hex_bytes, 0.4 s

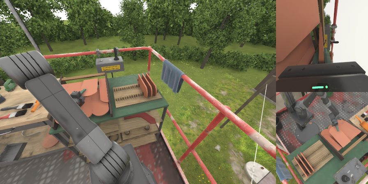R -432 523 616, 10 8 99, -2 -100 9, 12. Base. Camera 693, 0 65 76, 100 0 0

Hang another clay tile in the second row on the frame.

80778E8068087FF807FFF800800800
